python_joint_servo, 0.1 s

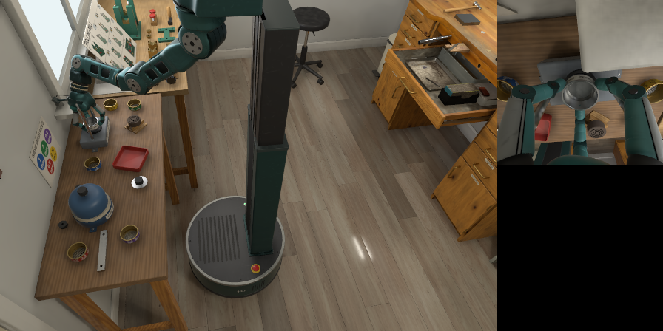R joints 32 43 49 40 -91 91, 560 -222 77, 1 -1 -100, -54 -84 1, 52, tips 0 -34 152, 30 17 152, -29 17 153. Torso joints 775. Base. Camera 83 871 1048, -10 -63 -77, -99 13 2
arm.servo_j([0.565, 0.746, 0.863, 0.693, -1.586, 1.592])
arm.gripper.move(0.052)
arm.move_thumb(0.000, -0.034, 0.152)
arm.move_index(0.030, 0.017, 0.152)
arm.move_middle(-0.029, 0.017, 0.153)
torso.move(0.775)
base.move(0.000, 0.000, 0.000)

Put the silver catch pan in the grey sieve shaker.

arm.servo_j([0.564, 0.748, 0.853, 0.691, -1.582, 1.591])
arm.gripper.move(0.037)
arm.move_thumb(0.000, -0.022, 0.148)
arm.move_index(0.014, 0.008, 0.146)
arm.move_middle(-0.012, 0.008, 0.147)
base.move(0.000, 0.000, -0.001)
